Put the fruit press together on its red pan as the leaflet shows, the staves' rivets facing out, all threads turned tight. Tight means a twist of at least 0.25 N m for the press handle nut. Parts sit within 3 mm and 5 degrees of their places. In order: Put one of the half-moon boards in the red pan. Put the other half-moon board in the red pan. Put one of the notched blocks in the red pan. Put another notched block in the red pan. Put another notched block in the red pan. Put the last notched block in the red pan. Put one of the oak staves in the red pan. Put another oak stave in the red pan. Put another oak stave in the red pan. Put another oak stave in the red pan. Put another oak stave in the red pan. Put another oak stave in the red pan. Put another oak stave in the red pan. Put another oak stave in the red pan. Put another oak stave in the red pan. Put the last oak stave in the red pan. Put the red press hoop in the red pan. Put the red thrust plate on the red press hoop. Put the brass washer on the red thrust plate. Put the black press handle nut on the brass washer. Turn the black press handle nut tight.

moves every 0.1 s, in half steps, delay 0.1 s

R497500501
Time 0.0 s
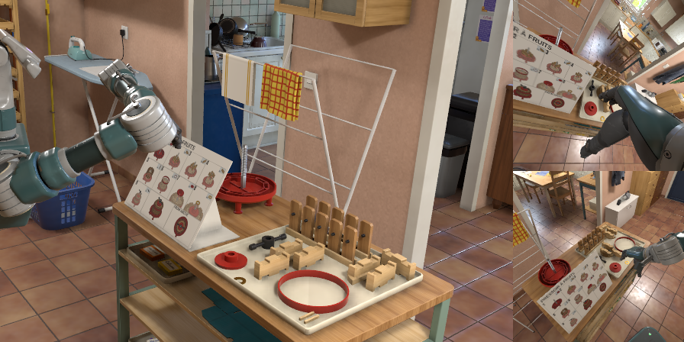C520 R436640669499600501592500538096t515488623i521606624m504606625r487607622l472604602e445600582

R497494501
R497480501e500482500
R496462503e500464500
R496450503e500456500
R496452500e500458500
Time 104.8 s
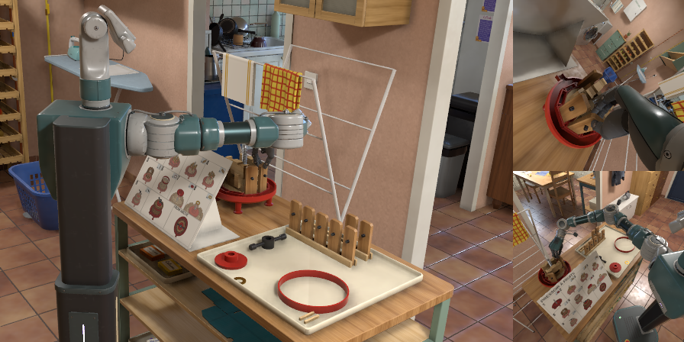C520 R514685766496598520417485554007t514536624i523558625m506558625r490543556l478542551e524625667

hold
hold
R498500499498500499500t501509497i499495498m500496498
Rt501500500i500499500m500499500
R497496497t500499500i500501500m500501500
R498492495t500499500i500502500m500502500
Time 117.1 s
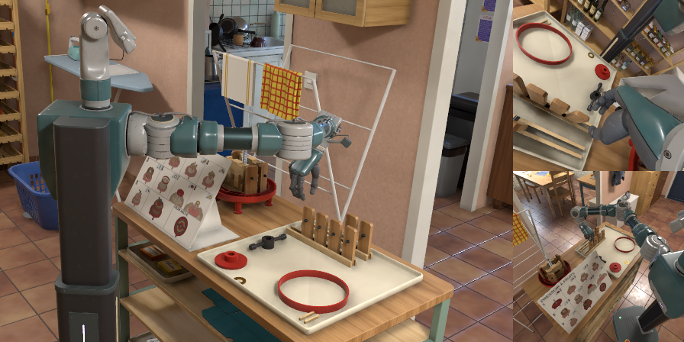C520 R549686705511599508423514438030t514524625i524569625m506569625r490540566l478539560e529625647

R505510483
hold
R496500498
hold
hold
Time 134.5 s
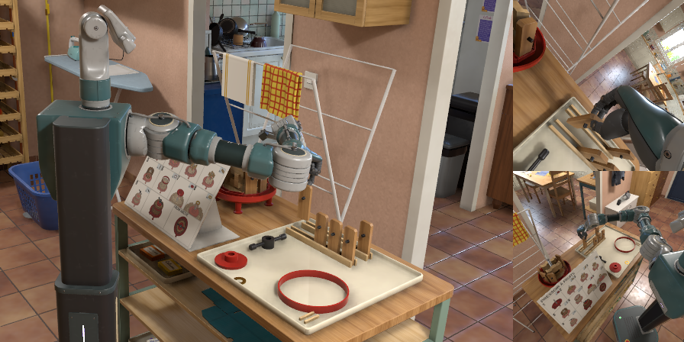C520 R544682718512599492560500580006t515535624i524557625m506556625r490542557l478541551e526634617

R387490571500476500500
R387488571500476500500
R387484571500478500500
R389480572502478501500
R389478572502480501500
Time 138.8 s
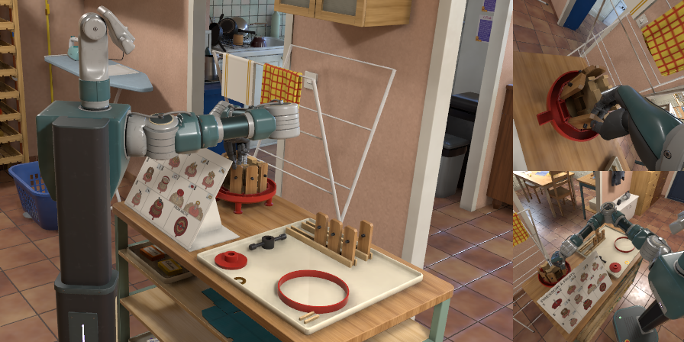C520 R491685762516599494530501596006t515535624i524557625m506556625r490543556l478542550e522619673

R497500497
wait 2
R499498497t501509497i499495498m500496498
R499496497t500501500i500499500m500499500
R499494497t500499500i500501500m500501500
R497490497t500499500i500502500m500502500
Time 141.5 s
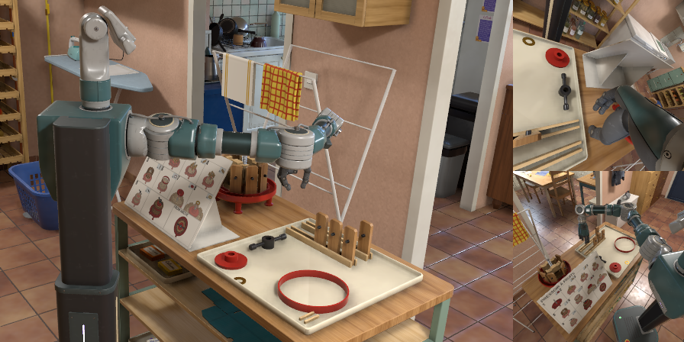C520 R541682711510599506401510493030t515524624i524569625m506570625r490540566l479539560e529627638

R559506433494434493500
R559506433494438493500
R555510438496448494500
R544516449498460495500
R529522466498476495500
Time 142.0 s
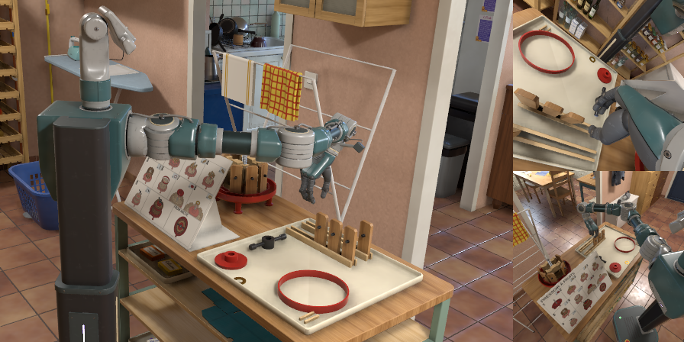C520 R556684695510599509419513443030t515524624i524569625m506570625r490540566l479539560e529627639

R514524482
R502516494499496497500
hold
hold
hold
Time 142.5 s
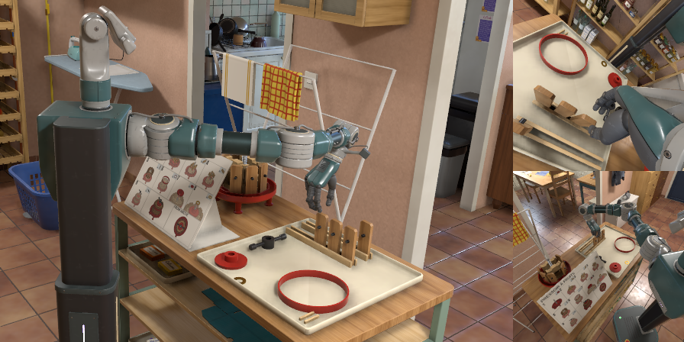C520 R559688692511599509424514437030t515524624i524569625m506570625r490540566l479539560e529627638

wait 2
R499506497t500505500i500495500m500496500
R501512498498500499500
R503520499t500505500i500495500m500496500
R500524500t500504500i500495500m500495500
R499522497t500504500i500495500
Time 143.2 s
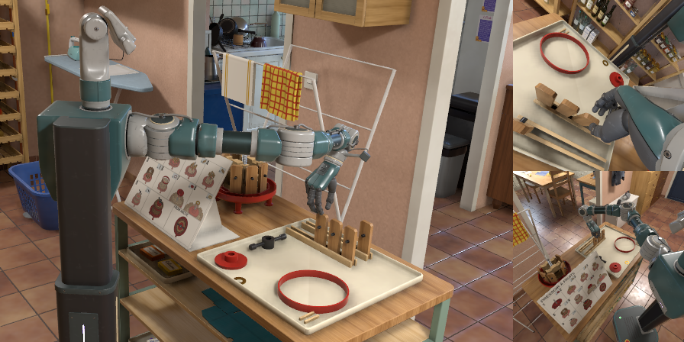C520 R560692692511599508424514436020t515530624i524564626m506565625r490540566l479539560e529627639

R497516497500498500500t500504500i500494500m500495500
R496510498t500504500i500494500m500495500
Rt500504500i500494500m500495500
Rt500499500i500499500m500495500
Rm500495500
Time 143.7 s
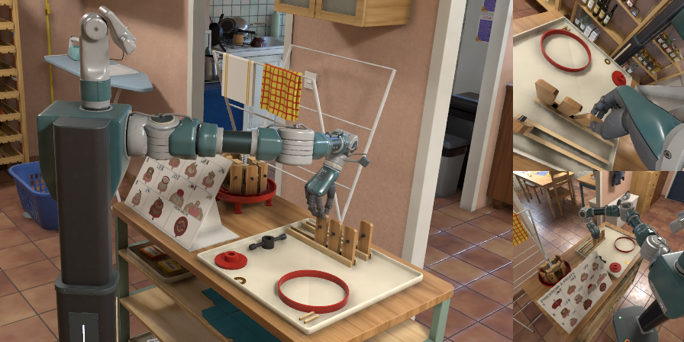C520 R560695692511599508425514436008t515534625i524557626m506557625r490540566l479539560e529627640

Rt500503499i499497499m500499500
Rt501512497i499493498m500498498r500500499l500500499
Rt501518494i498491497m499496497r500500497l500500497
Rt502521493i498489496m499493496
R497498497m499492496r500500497l501500497
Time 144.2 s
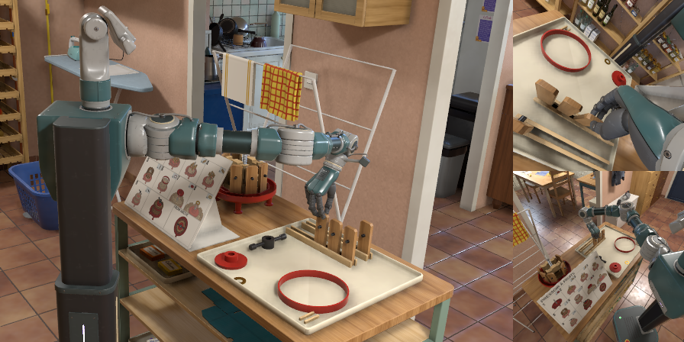C520 R560695692511599508424514436006t515535624i524555626m506556625r490540564l479539558e529627640

R499486497r500500497
R498470499m500493497r500500497l501501498
R495450507501504498500r500500497l500500498
R490438520501510498500
R480444550500524500500r500501497l500500498
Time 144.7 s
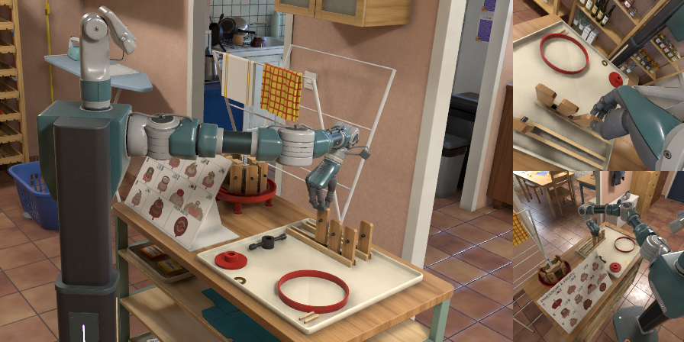C520 R560688693511599508423514438004t515536624i524554626m506556625r490540560l479540554e529626640

R472458579499538502500
R469470598499550502500
R468478601500556500500i497490496m499492496r499501498l500501499
R467482597500558500500
R468482590500560500500
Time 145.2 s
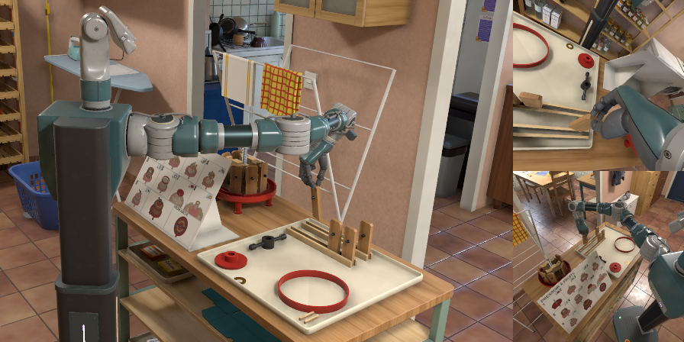C520 R553679715513599502405513472003t515536624i524554626m506556625r490541557l479541552e528623654

R468484589502562501500r500502499l500501499
R467486586502564501500e485480548
R467486586502566501500e487478538
R466484583502566501500e489486528
R464490583502566501500e491496527
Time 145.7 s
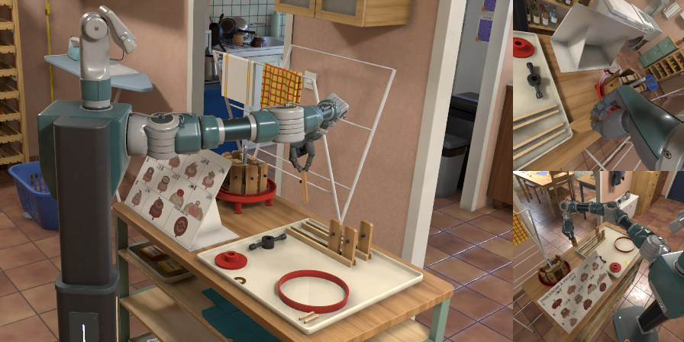C520 R545675739511599495405512529003t514536624i524554626m506556625r490543556l478542551e524620667

R464492583502566501500e491496522
R462492582502566501500e491494518
R461492581504566500500
R461494581504566500500
R459498580503566499500
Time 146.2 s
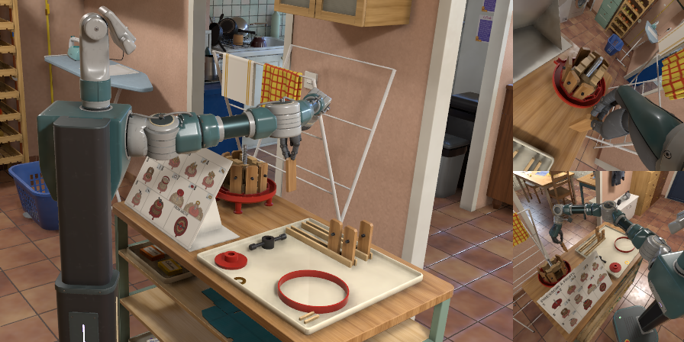C520 R536674762505599491438510578003t514536624i524554626m506556625r490543556l478542551e522618672

R455498583503564499500
R453498584503562499500e473478551
R450500586503562499500
R448500585503560497500
R443504583503556497500e452496571
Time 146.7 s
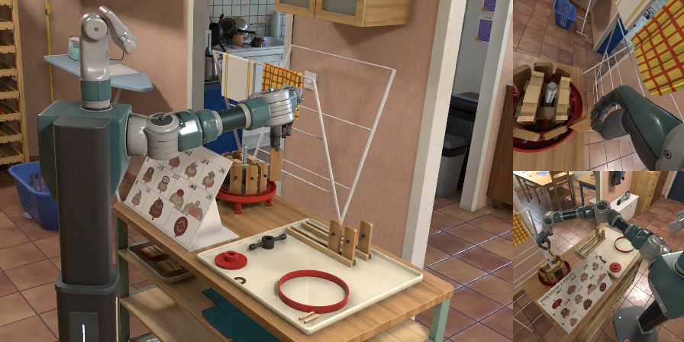C520 R524674785499600491491509599003t514536624i524554626m506555625r490543556l478542551e516613683

R436506578503550499500
R434510562501540498500
R436508541501530498500e457504547
R447508519
R460506503503506499500
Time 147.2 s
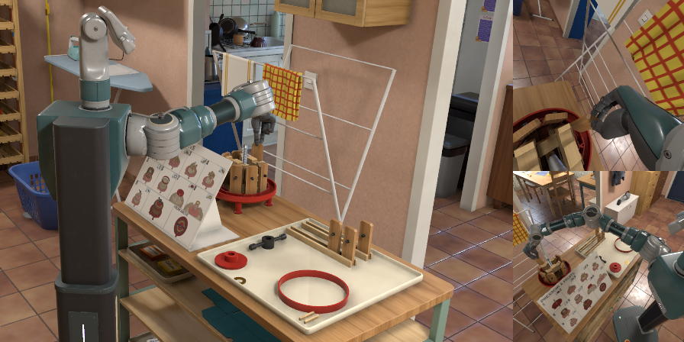C520 R507676802497600492527509596003t514536624i524554626m506555625r490543556l478542551e504611699

R478504495
R491500496
hold
hold
Rt504517494i497489496m500493497
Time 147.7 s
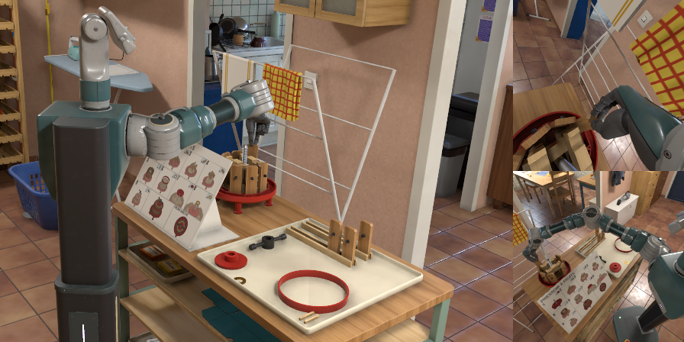C520 R504677802497600493529507596003t514536624i524554626m506555625r490543556l478542551e503611700

hold
R495496496
hold
hold
hold
R497498490505504498500
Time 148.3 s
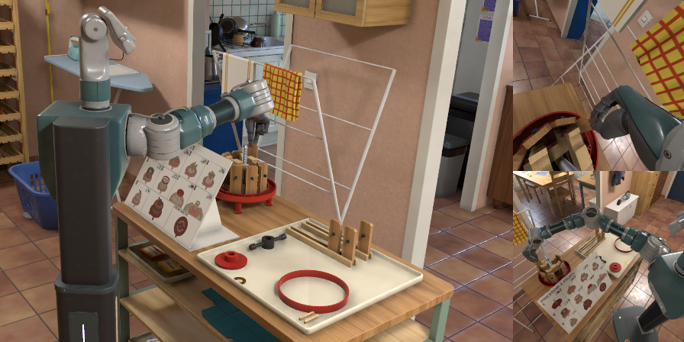C520 R504677802497600493528508596003t515536624i523554626m506555625r490543556l478542551e503611700

R495498485512506496500e523506481
R495498485517508494500e528510475
R495500485516508493500e522508479
hold
R495498496503502499500
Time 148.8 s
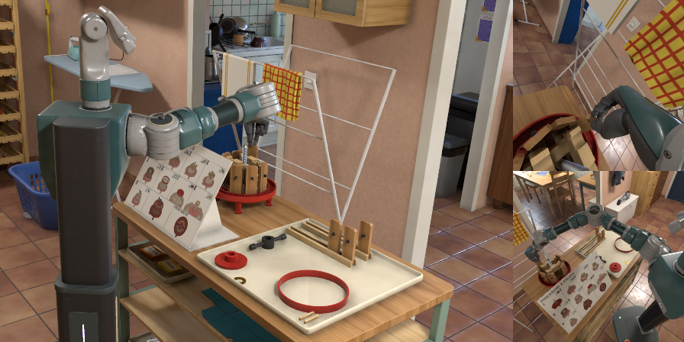C520 R504677800501600503534497594003t515536624i523554626m506555625r490543556l478542551e508611694

hold
Rt502517494
hold
R500502496501498503500
R500506496500496504500
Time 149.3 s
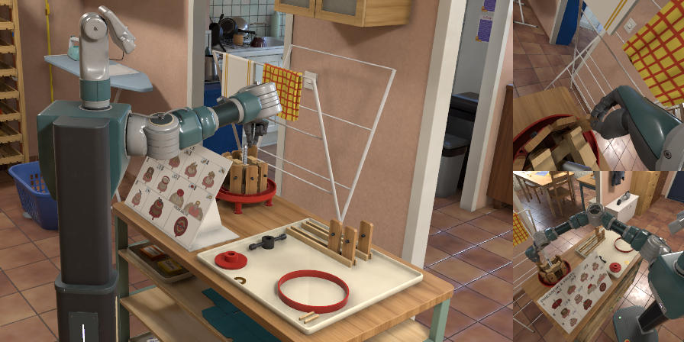C520 R503677800501600504534496594003t515536624i523554626m506555625r490543556l478542551e508611694

R499508497498496504500
R496508498
R496508498
R497508497
R498508495
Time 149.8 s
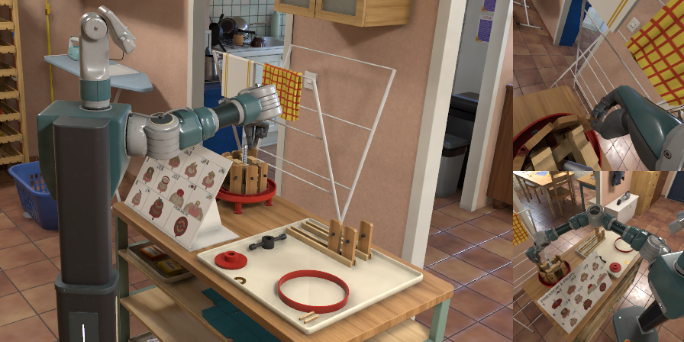C520 R503680800499600504532497595003t515536624i523554626m506555625r490543556l478542551e508613694

R498508495
R497510497
R499510497
R497508497
R497506497
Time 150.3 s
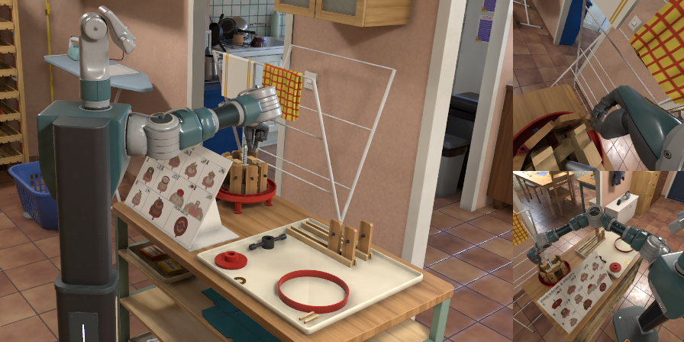C520 R503683800499600504532497595003t515536624i523554626m506555625r490543556l478542551e508614694

hold
R497502497
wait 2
Rt501513496i499492497m500496498
R497500497t500504499i500497499m500499499
R497496497t500499500i500501500m500501500
R497492497t500499500m500501500
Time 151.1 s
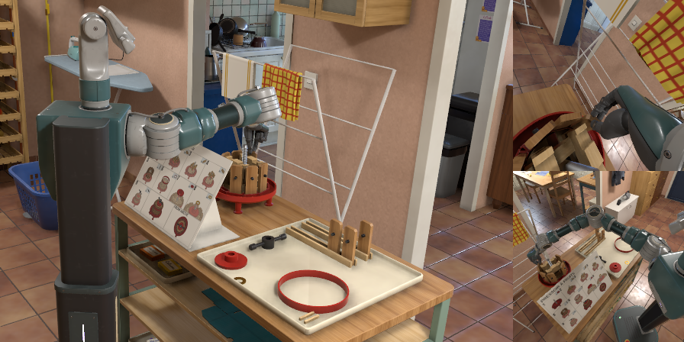C520 R503684800499600504532497595004t515535624i523554626m506555625r490543556l478542551e508615694

R499474497t500498500i499502500m500502500
R505458493t500498500i499502500m500503500
R541466478t500495500i500508500m500506500r500498502l500499502
R583492460500502500500t500490500i501513500m500511501r500499504l500499503e530508463
R614516447500506500500t500492500r500497504l501498506e535516456
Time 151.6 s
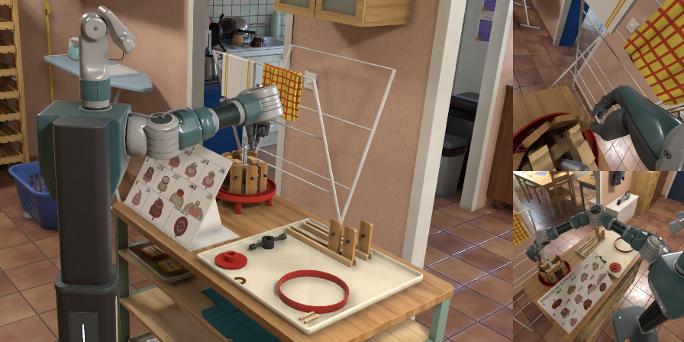C520 R506678799499600504532497595012t514532625i522558626m506559625r490543556l478542551e510613692

R622528444500508500500r500499506l501499504e533524457
R623534442500512500500m500502500r500500504l500500503e527524459
R621532441500514500500r500500504l500500502
R618530433498514499500m500501500
R616526426498516499500r500500502
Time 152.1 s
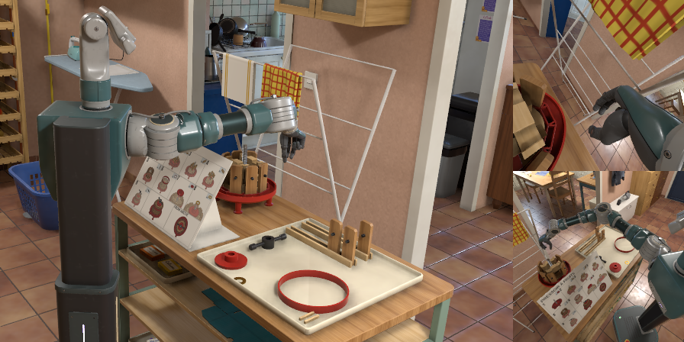C520 R539685785499600504540497591030t514524625i523569626m506569626r490541564l478540557e519618680

R608522414498518499500l501500501
R599518404498518499500r500500501
R586510390501518498500
R574504381501518498500l500499501
R558498373498518499500
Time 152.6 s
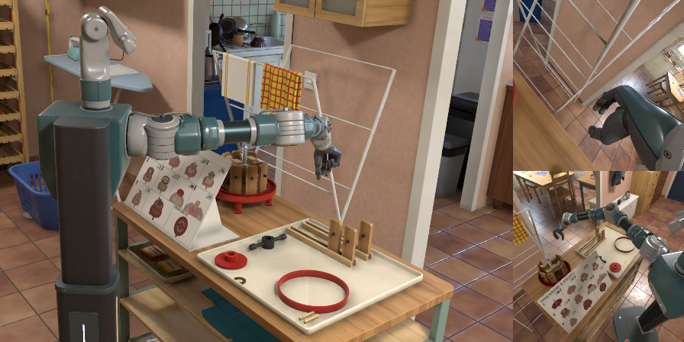C520 R567691762499600503554498584030t514524625i523569626m506569626r490540566l479540559e526623664

R545492367497518501500
R533488365497518501500
R526486362497516501500e497534384
R524486361498516499500e488540385
R524490361497514501500e480540395
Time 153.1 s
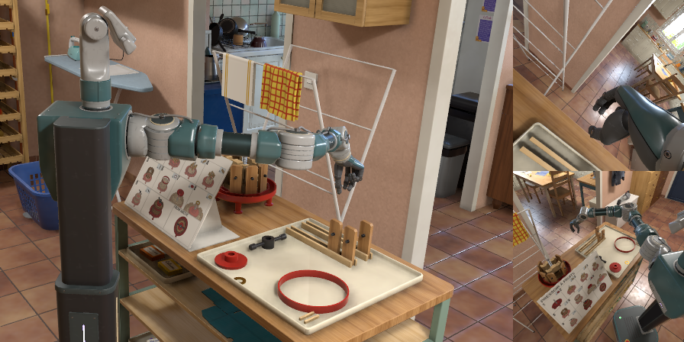C520 R581688727500600502567499574030t514524625i523569626m506569626r490540566l479539560e529629633

R528494362499514502500e473534403
R528498367499512502500
R527502381498510499500
R522504403498508499500
R515504431
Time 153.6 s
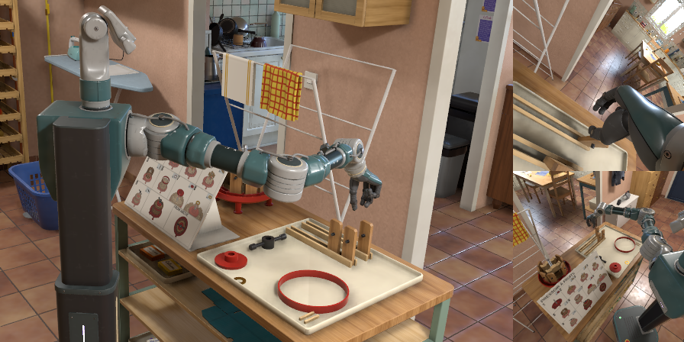C520 R589687692500600501575499566030t514524625i523569626m506569626r490540566l479539560e522637607

R510504454e492510484
R505502478e497510497
hold
hold
hold
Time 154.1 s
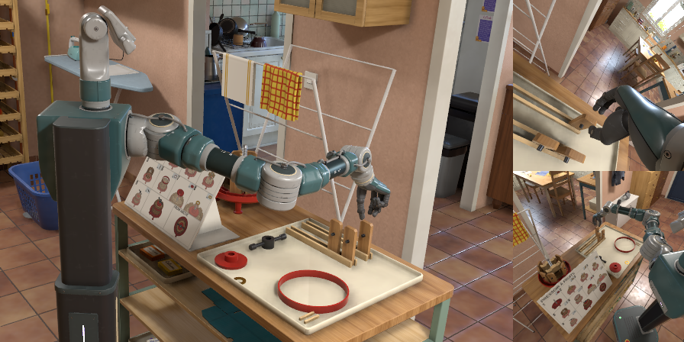C520 R592688681500600501577499564030t514524625i523569626m506569626r490540566l479539560e519639601

hold
hold
R498500504
R498500506
hold
hold
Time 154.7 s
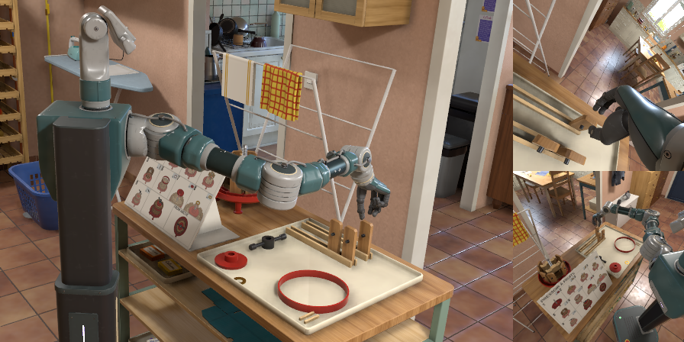C520 R592688681500600501577499564030t514524625i523569626m506569626r490540566l479539560e519639602

hold
R498506499t501505500i500494500m500495500
R498512499500498500500t501506500i500493500m500494500
R496520498t500506500i500493500m500494500
R496524498500498500500t500505500i500493500m500494500
R498522499t500504500i500493500m500494500
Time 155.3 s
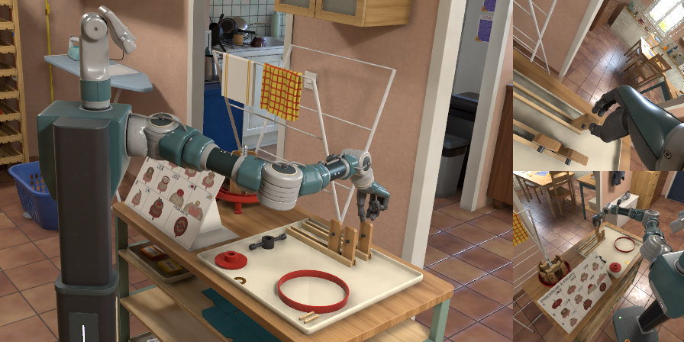C520 R592692681500600501576500565017t515530625i523562626m506563626r490540566l479539560e519639602

R497516501t500505500i500493500m500494500
R497508501t500505500i500493500m500494500
R497504501t500501500i500497499m500494500
Rt500502499i500496498m500498499
Rt501510497i499493497m500497498r500500499l500500499
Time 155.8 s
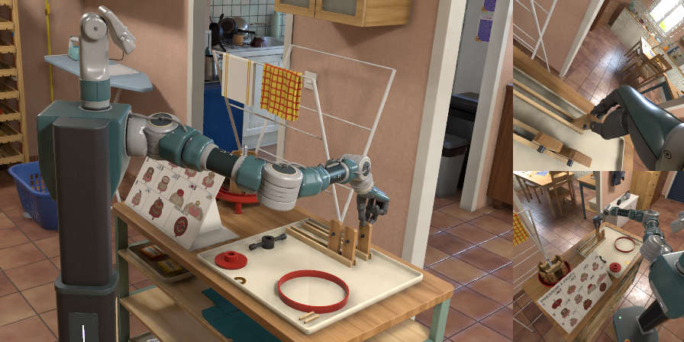C520 R592694681500600501576499565007t515532625i524554627m507555626r490540566l479539560e519639602

Rt502520494i499493497m499496497r500500497l501500497
Rt503524491i498492496m499493496
Rr500500497l501501497
Rt502522492i497491496r500500497l501501497
R496500498r500500497
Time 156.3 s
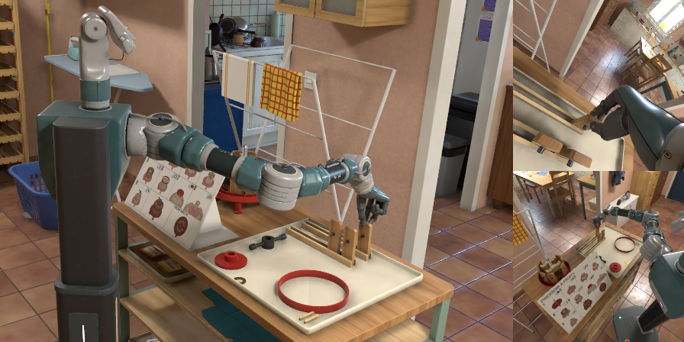C520 R592694681500600501576499565004t515533625i524552626m506553624r490540562l479539556e519639602

R496488498i498491496r500500497l500500498
R496472500
R490450504t503522492m500496498r500501497l500500498
R478436513t502513496i498495497m500497499l500501498e502494501
R441442534t503514495i498494497m500496498e501494498
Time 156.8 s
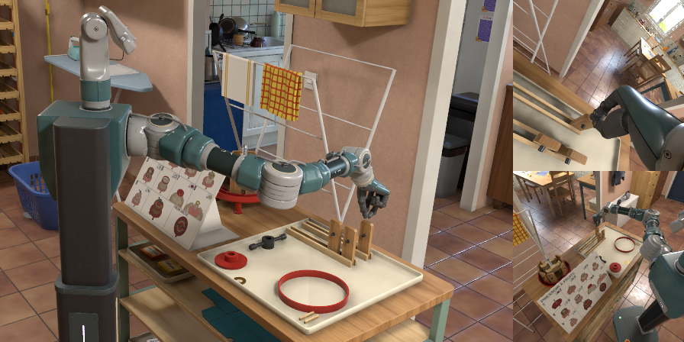C520 R591687682500600501576500565000t514542622i523547624m506550623r490541558l479540553e519638601

R405462559m500495498r499501499l500501499e502492501
R386484573497502501500l500501499e504494506
R381496575r500501499l500501499
R381504575t503515494m499495498r500501499
R382506573500502500500t502507498i500498499m499499500r500501498l500501498e518492535
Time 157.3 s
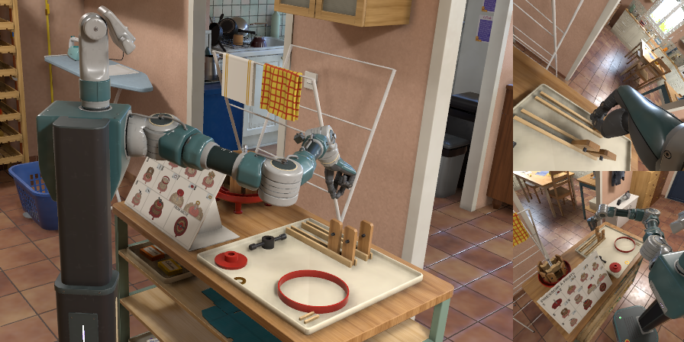C520 R565681698500600500576500565000t514541623i523547624m506549623r490542556l478542551e519636602

R382502573t501500500i501502500m500502501r500501499l500501499e522492548
R381500575m500502501r500500501l501499501e525492562
R381496575i501502501r500500503l501498503
R382494573499502502500r500499504l501498503
R383492571l500499503
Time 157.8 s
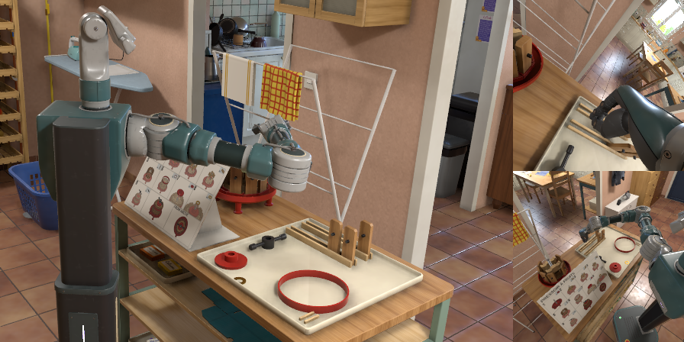C520 R534681717500600500577500564000t514540623i524548625m506551624r490542557l479541552e525633616

R382490573500502500500m500499501
R382486573500502500500m500499500r500500501
R382484573t501504499i499498499m500498499r500500501
R385482572t501502500i499499499m500500499
R386482574502502501500e474466632
